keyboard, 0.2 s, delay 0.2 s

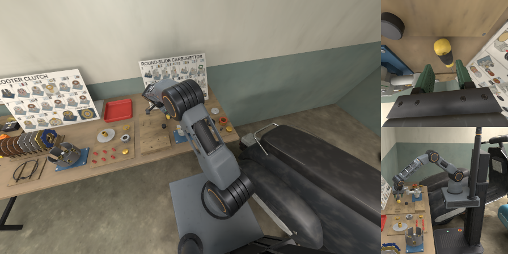R -126 594 565, 38 90 23, -49 -1 87, 47. Base. Head -17 54. Camera 650, 0 80 59, 100 0 0

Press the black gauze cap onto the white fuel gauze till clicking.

> a11 r2 s23 k1 e14 j7 x9
